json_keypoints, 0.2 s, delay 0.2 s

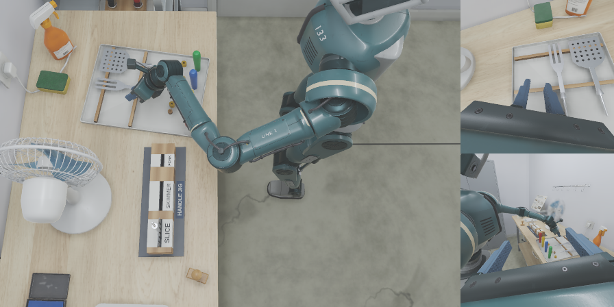R 275 -286 1283, 28 96 -7, 93 -25 27, 110. L 641 169 997, 64 7 -76, -22 -94 -27, 28. Base. Camera 267 732 2235, 3 -32 -95, -99 -17 3
{"right": {"points": [242.0, -401.3, 1291.3, 214.4, -270.2, 1265.6, 335.5, -302.4, 1300.1]}, "left": {"points": [564.0, 161.0, 1089.0, 635.7, 146.9, 990.9, 646.5, 191.9, 1004.0]}, "base": [0.0, 0.0, 0.000]}

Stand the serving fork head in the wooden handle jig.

{"right": {"points": [241.9, -401.4, 1291.3, 214.3, -270.2, 1265.6, 335.4, -302.4, 1300.1]}, "left": {"points": [581.1, 118.8, 1071.9, 658.3, 99.2, 979.0, 659.7, 147.2, 982.5]}, "base": [-0.1, -0.1, 0.000]}
